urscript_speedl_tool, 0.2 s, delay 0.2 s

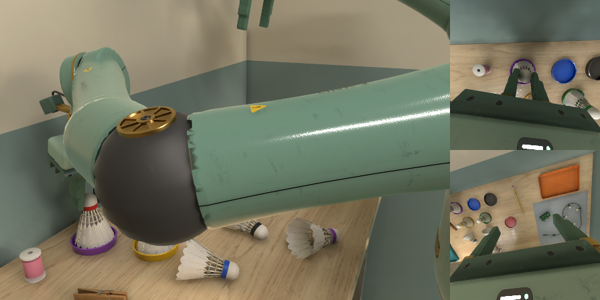R 64 36 898, -16 98 8, 46 1 89, 110. L -222 286 553, -26 94 23, 67 0 74, 25. Camera 371, 0 35 94, 100 1 0

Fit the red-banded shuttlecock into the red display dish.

speedl(in_tool([0.000, 0.000, 0.000, 0.00, 0.00, 0.00]), a=5) # right
rq_move(0) # right
speedl(in_tool([0.044, 0.079, -0.173, 0.00, 0.00, 0.00]), a=5) # left
rq_move(204) # left
